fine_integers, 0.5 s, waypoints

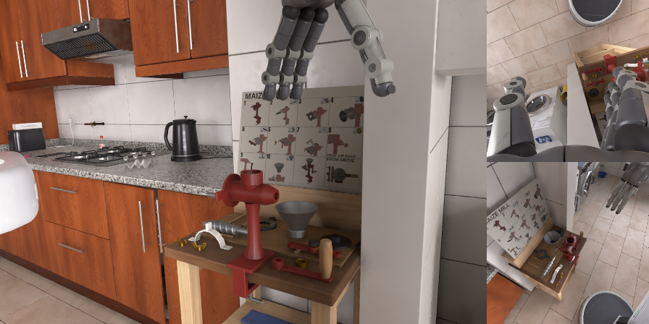R 527 -268 409, 0 0 -100, 0 100 0, 152, tips 0 -92 176, 30 90 178, 0 90 178, -30 90 178. Base. Camera 133 -612 389, 57 80 -18, 81 -58 -4
52654,-26784,40886,-7,-31416,-13,15230,0,-9239,17603,3034,9017,17821,0,9018,17821,-3034,9018,17821,0,0,0

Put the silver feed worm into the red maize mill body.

52674,-26775,40917,-7,-31417,4,15230,0,-9233,17606,3034,9011,17824,0,9012,17824,-3034,9011,17824,-1590,-164,2104
